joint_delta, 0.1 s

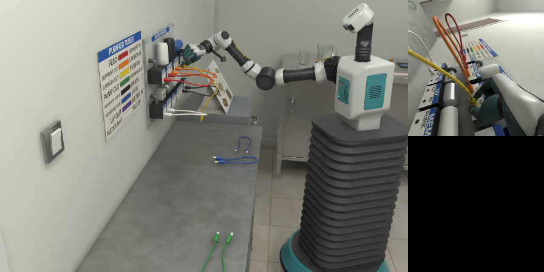R joints 73 31 66 65 -72 -69, 726 -391 1189, 77 2 -64, 40 77 50, 2, tips 16 35 123, 16 59 124, 7 45 62, -10 43 56, -22 42 51. Torso joints 296. Base. Camera 1102 1525 1668, -22 -89 -40, -97 24 0

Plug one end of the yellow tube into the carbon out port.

R505498488499502493498t505534483i507467481r500499500l500500500 B500500500
